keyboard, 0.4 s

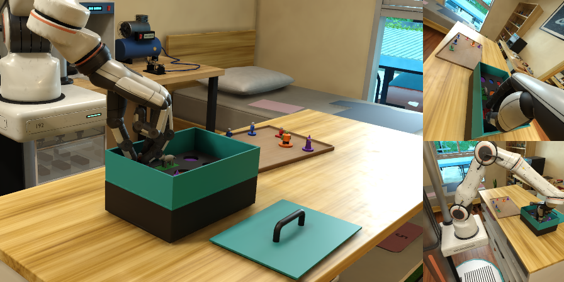R -117 341 959, 4 100 2, 94 -4 33, 5, tips 22 51 177, 33 78 178, 9 76 178, -15 61 80, -31 59 72. Base. Camera 1314, 2 31 95, 100 -6 0

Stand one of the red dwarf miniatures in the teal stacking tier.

> f16 w1 x5
